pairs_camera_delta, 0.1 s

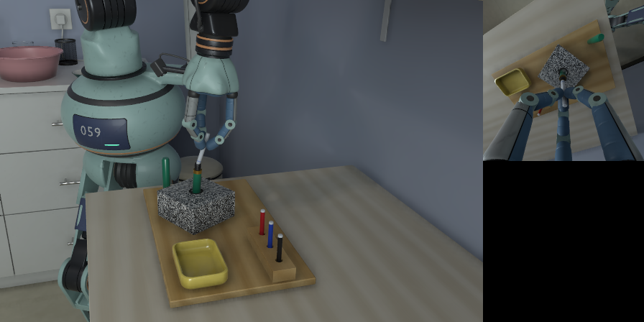R -64 -35 838, -12 92 37, 62 -22 75, 2, tips 0 -8 146, 8 5 146, -9 5 146. Base. Camera 446, 2 -92 -38

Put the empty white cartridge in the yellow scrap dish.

position x=-4 y=+0 z=+0 rotation rx=+0.2 ry=+0.5 rz=-1.2 grip=-2 thumb thumb_x=+1 thumb_y=+7 thumb_z=-3 index index_x=-13 index_y=-5 index_z=-7 middle middle_x=+11 middle_y=-6 middle_z=-7 | base forward=+0 left=+0 turn_left=+0.0
